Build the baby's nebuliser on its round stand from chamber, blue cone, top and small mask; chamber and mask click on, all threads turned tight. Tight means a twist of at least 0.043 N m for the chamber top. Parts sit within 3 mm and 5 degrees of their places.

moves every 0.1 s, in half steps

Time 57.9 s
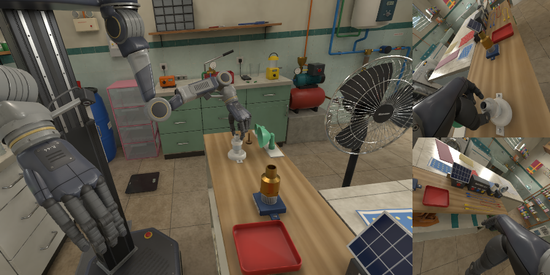C526 R447564313500600500582500443096t515488623i521606624m504606625r487607622l472604602e354543319 L527599451499600501444498583022t515479624i516428626m506457574r490460566l479461559e449562442

hold
hold
hold
L498492501500498500500
L498474501500496500500
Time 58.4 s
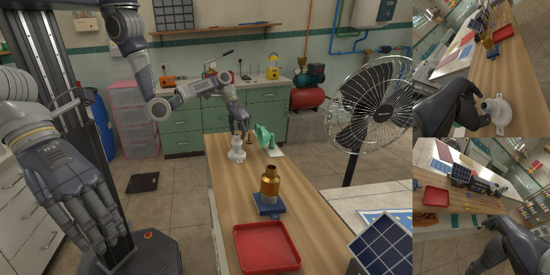C526 R447564313500600500582500443096t515488623i521606624m504606625r487607622l472604602e354543319 L527598451499600501443498582025t515481625i515426625m506457574r490460566l479461560e449562442

L499464503500490500500
L501464504499478498500
L505472509499468498500
L510484516499462498500
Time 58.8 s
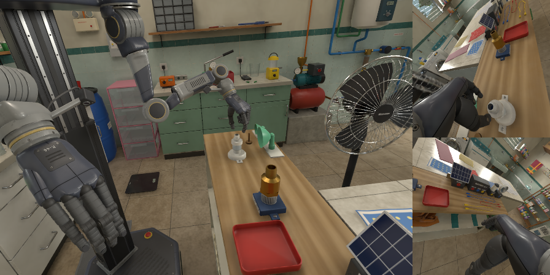C526 R447564313500600500582500443096t515488623i521606624m504606625r487607622l472604602e354543319 L528591452500600501429499570025t515481625i515426625m506457574r490460566l479461560e447562441

L518492521499462498500
L521498524499462496500
L521502524499462496500
L519502525501462497500
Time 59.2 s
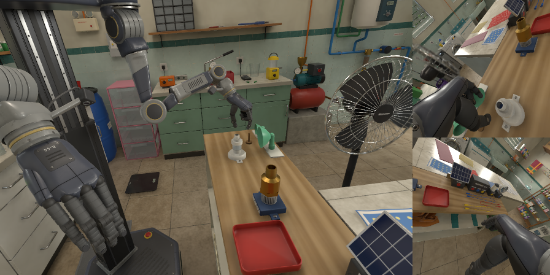C526 R447564313500600500582500443096t515488623i521606624m504606625r487607622l472604602e354543319 L532591457501600501411501546025t515481625i515426625m506457574r490460566l479461560e444563441

L519502523501462497500
L519502523501462497500
L519502525501462497500
L521502524499462496500e502496487
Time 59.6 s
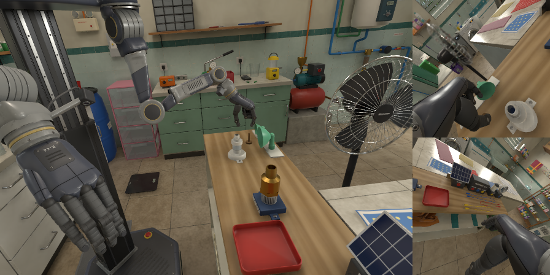C526 R447564313500600500582500443096t515488623i521606624m504606625r487607622l472604602e354543319 L536591462502600502403502522025t515481625i515426625m506457574r490460566l479461560e443563441

L521502523499462496500e505494483
L519502523501462497500
L519502525501462497500
L521500524501464497500
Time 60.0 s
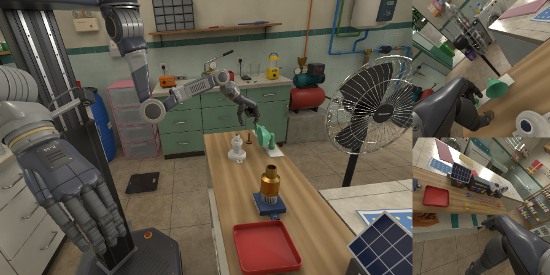C526 R447564313500600500582500443096t515488623i521606624m504606625r487607622l472604602e354543319 L542592468504600503401504490025t515481625i515426625m506457574r490460566l479461560e445562437

L519502525501464497500
L519502523499462498500
L519502523499462496500
L521502524499462496500
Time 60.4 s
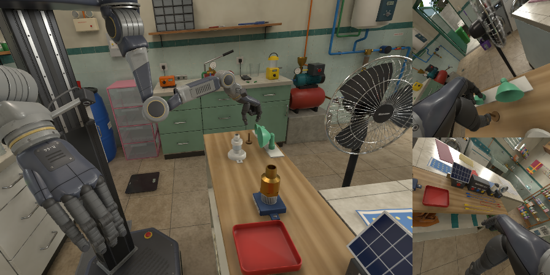C526 R447564313500600500582500443096t515488623i521606624m504606625r487607622l472604602e354543319 L546592472505600503406506466025t515481625i515426625m506457574r490460566l479461560e449559433

L519502525499462496500
L519500525499462496500
L519500525499462496500e537474472
L521502524499462496500
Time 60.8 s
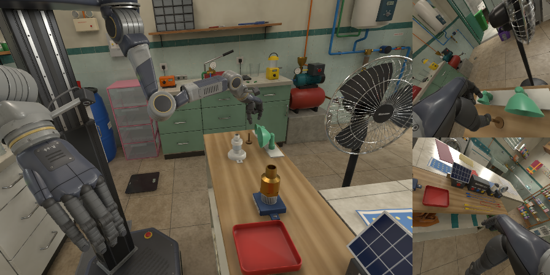C526 R447564313500600500582500443096t515488623i521606624m504606625r487607622l472604602e354543319 L551593478507600503423507437025t515481625i515426625m506457574r490460566l479461560e456555427

L521502523499462496500
L519502525499462496500
L519502525497462497500
L519502525497462497500
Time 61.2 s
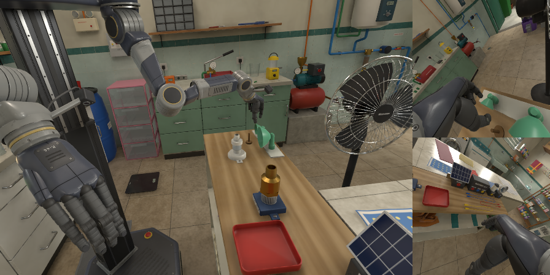C526 R447564313500600500582500443096t515488623i521606624m504606625r487607622l472604602e354543320 L556594483508600503444507417025t515481625i515426625m506457574r490460566l479461560e465549425

L519500523499462496500
L519500523499462496500
L519502525499462496500
L519502525499462496500
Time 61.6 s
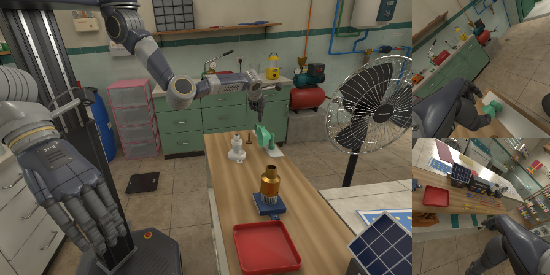C526 R447564313500600500582500443096t515488623i521606624m504606625r487607622l472604602e354543320 L560594489509599505470507405025t515481625i515426625m506457574r490460566l479461560e474544427

L519506523497462497500
L515512520497462497500
L510514516499466496500
L505516507499474496500
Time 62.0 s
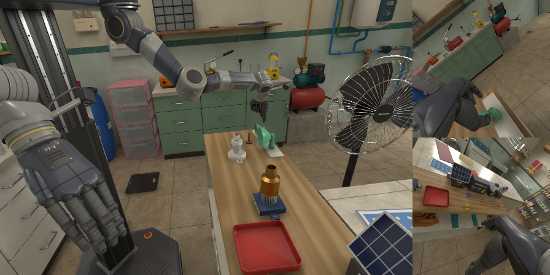C526 R448564313500600500582500443096t515488623i521606624m504606625r487607622l472604602e353543320 L564597493510599506496506400025t515481625i515426625m506457574r490460566l479461560e483538433

L501512502499484498500
L498504501500492500500
L498498501
hold
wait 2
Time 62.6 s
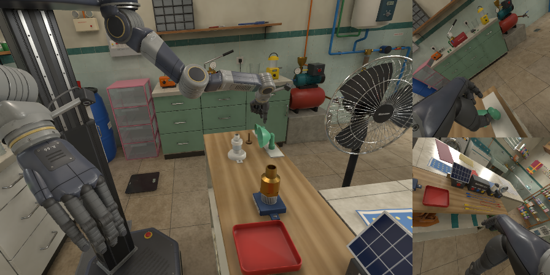C526 R447564313500600500582500443096t515488623i521606624m504606625r487607622l472604602e353543320 L564598493510599506502506400025t515481625i515426625m506457574r490460566l479461560e485537436

hold
L497500499
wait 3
L497514499
L497528499
L496536501499500498500
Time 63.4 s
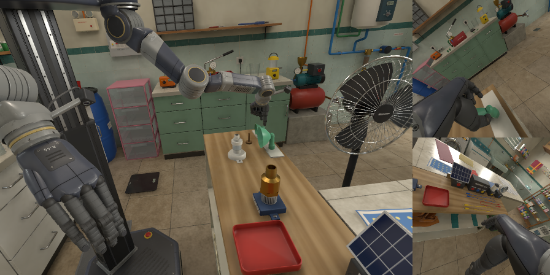C526 R447564313500600500582500443096t515488623i521606624m504606625r487607622l472604602e354543320 L564602492510599506502506400025t515481625i515426625m506457574r490460566l479461560e485538437

L496538501
L496536499
L496530501
L498518501
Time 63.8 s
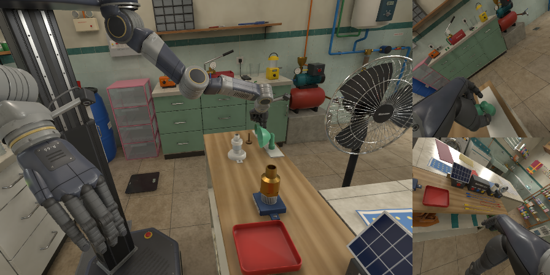C526 R448564313500600500582500443096t515488623i521606624m504606625r487607622l472604602e354543320 L564610492510599506502506400025t515481625i515426625m506457574r490460566l479461560e485539441

hold
hold
hold
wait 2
L496496501
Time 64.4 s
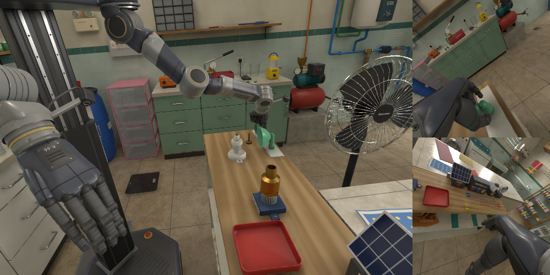C526 R447564313500600500582500443096t515488623i521606624m504606625r487607622l472604602e354543320 L564611492510599506502506400025t515481625i515426625m506457574r490460566l479461560e485539441

hold
hold
hold
Lt500493500i500505500
hold
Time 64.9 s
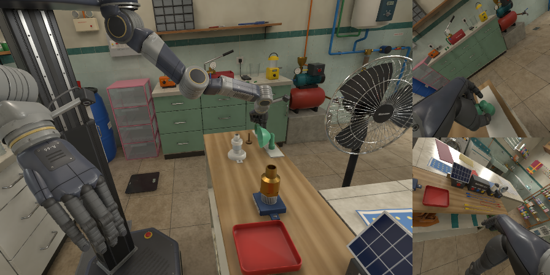C526 R448564313500600500582500443096t515488623i521606624m504606625r487607622l472604602e354543320 L563611492511599506502506400024t515480625i515426625m506457574r490460566l479461560e485539441

Lt500493500i500505500
Lt500494500i500505500
Lt500495500i500505500
Lt500495500i500505500
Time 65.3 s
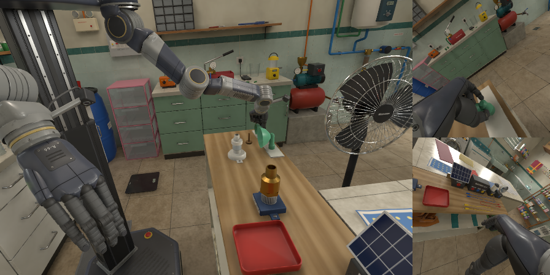C526 R448564313500600500582500443096t515488623i521606624m504606625r487607622l472604602e354543320 L563611492510599506502506400012t515471625i516433626m506457574r490460566l479461560e485539441

Lt500495500i500505500
L498498501t500500499i500505500
Lt500497499i500502499
Lt502480493i503518493m500500498r500500498l500500499
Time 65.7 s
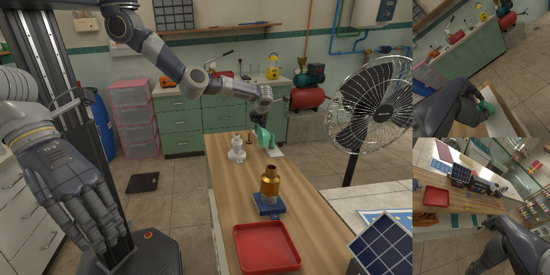C526 R447564313500600500582500443096t515488623i521606624m504606625r487607622l472604602e353543320 L564611492510599506502506400010t515471625i516436626m506457574r490460566l479461560e485539441

Lt504463484i506533484m500500497r500500497l500500497
Lt506453474i508542475l501500497
L498488501i508541475m500500497r500500497
L498468501m500500497r500500497l501499497e499494479
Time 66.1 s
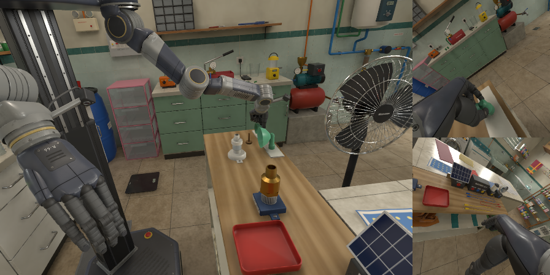C526 R448564313500600500582500443096t515488623i521606624m504606625r487607622l472604602e353543320 L564609492510599506502506400006t515467624i516437625m506456571r491460562l479461557e485539440

L493444498500502500500t506456475m500500497e494494464
L486422490t507457475m500500497r500500497e484496453
L469424473502504499500t507458476i509544474m500500497r500500497l500500498e470504443
L449442450
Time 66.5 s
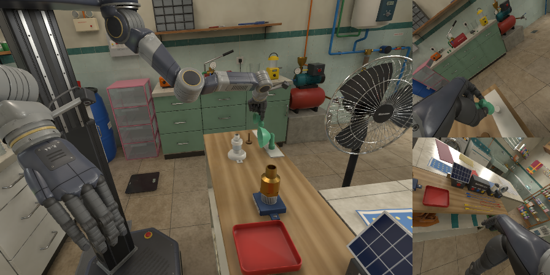C526 R448564313500600500582500443096t515488623i521606624m504606625r487607622l472604602e354543319 L559594488511599506500506400005t515466623i515435625m506456567r491460559l479460554e481539430

L435460434500504500500t506459477m500500497r499499498l500500498
L429468429
L428470427503502501500e422522453
L428472427503504501500m500499498r500499499l500499499e422518459
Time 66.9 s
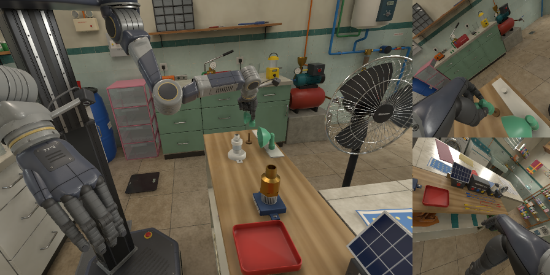C526 R447564313500600500582500443096t515488623i521606624m504606625r487607622l472604602e354543320 L545587471512599507497507400005t515466624i515435625m506456564r490459558l479460552e465544417

L429474429e423518467
L429474429500502500500e424516476
L432476432500502500500r500499499l500499499e430512482
L441480440501502502500
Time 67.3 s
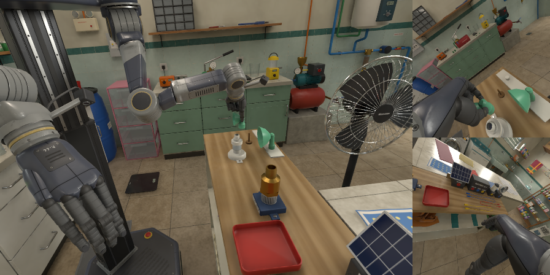C526 R447564313500600500582500443096t515488623i521606624m504606625r487607622l472604602e354543319 L532582458513599507495508400006t515466624i515435625m506455563r490459557l478459551e447548411

L455498456501502502500
L474520473r499499499
L488526489
L495514498
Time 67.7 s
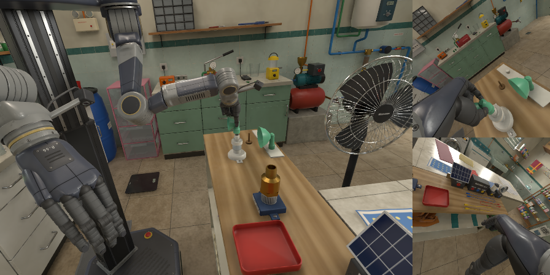C526 R447564313500600500582500443096t515488623i521606624m504606625r487607622l472604602e354543319 L525584450512599507494508401006t515466624i515435625m506455563r490458556l478458551e440550412

L499504503
hold
L499500503500502500500
hold
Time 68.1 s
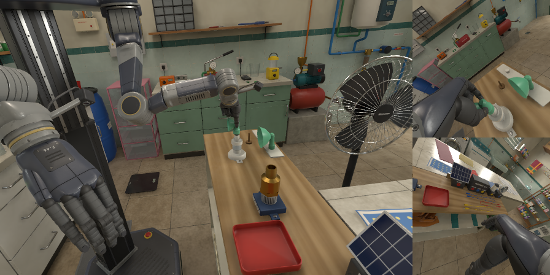C526 R447564313500600500582500443096t515488623i521606624m504606625r487607622l472604602e354543319 L525585450512599507493508401006t515466624i515435625m506455563r489457556l478458551e439551412

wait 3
L501500502
hold
hold
L499500503
hold
hold
L499504503
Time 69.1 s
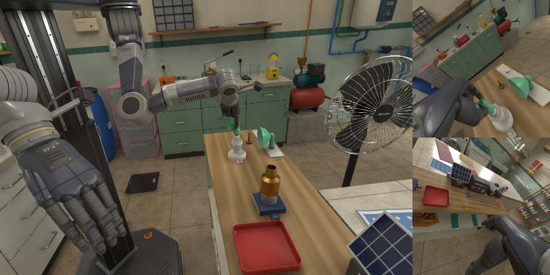C526 R447564313500600500582500443096t515488623i521606624m504606625r487607622l472604602e354543319 L525585450512599507493508401006t515466624i515435625m506455563r489457556l478458551e439551413

L499508503
L499512503
L499512503
L499508503
